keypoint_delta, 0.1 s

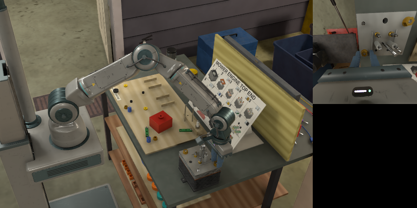R 239 1090 1004, 0 100 0, -44 0 90, 28. Base. Camera 1926, 0 62 78, 100 0 0

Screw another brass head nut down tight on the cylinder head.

R500499499520500518480500482 B500500500
